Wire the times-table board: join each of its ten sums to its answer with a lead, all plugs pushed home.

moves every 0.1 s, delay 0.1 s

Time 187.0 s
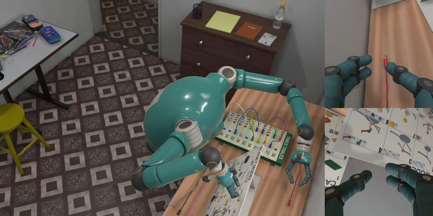C547 R574780409550586497499504600021t500480645i512518646m488519647e485773416 L661833447479562424421536550022t500520645i512481646m488481646e670792566

L499527495
L499512497
L500505500500500500500
hold
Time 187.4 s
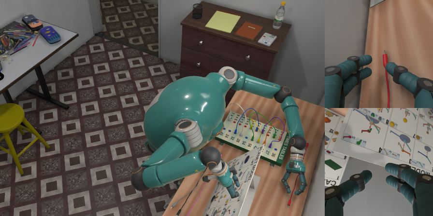C547 R574780409550586497499504600021t500480645i512518646m488519647e485772416 L660846444481554418426547548022t500520645i512481646m488481646e669803567

hold
hold
hold
L500499500
L500498499
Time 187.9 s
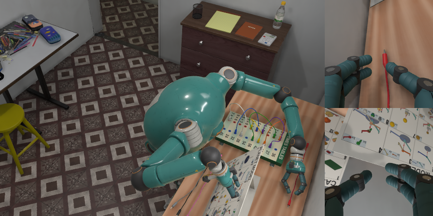C547 R574780409550586497499504600021t500480645i512518646m488519647e485773416 L660847444481554418426547548022t500520645i512481646m488481646e669803567

hold
hold
hold
L497505495t500499500m500501500
L494510489500501500500t500494498i500504499m500505499
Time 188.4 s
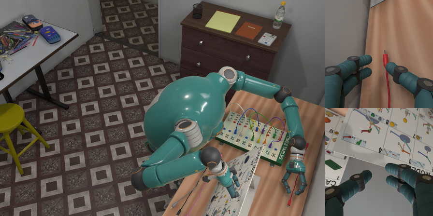C547 R574780409550586497499504600021t500480645i512518646m488519647e485773416 L660846444481554418426547548022t500520645i512481646m488481646e669803567

L493512488t500499500i500501500m500501500
L494511491t500494498i500506499m500505499
L496512494t500500502i500501501m500501501
L497512496t500498500i500502500m500502500
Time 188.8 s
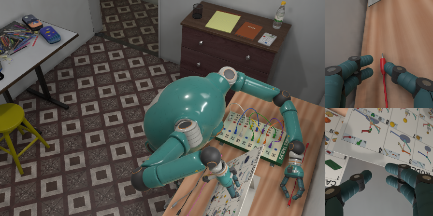C547 R574780409550586497499504600021t500480645i512518646m488519647e485772416 L658851440480554418426547549016t500516644i512483646m488484646e667806562

L499510498t500500502i500501501m500501501
L500509499t500496500i500504500m500505500
L500507500i500504500
L501507501t500497501i500505500m500505500
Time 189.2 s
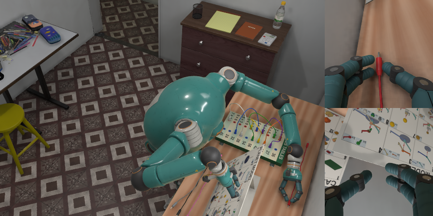C547 R574780409550586497499504600021t500480645i512518646m488519647e485772416 L657855438480553418426547548010t500513645i512486647m488486647e666809560

L502507500t500498501i500505500m500501500
L501507501t500503501m500500499
Li500505500
Lt500502501i500501500m500503499
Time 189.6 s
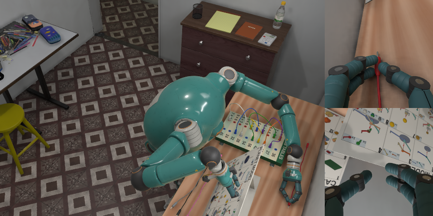C547 R574780409550586497499504600021t500480645i512518646m488519647e485772416 L657856438480553418426547548002t500507644i512491647m488487647e665810560

L501506501t500495499i500504498m500508498
Lt500490496i500508496m500513496
Lt500487494i500510495m500516494
Lm500517493
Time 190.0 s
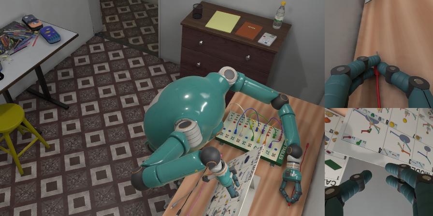C547 R574780409550586497499504600021t500480645i512518646m488519647e485773416 L657856438480553418426547548000t500505643i512495645m488486647e665810560

hold
hold
Lm500518493
hold
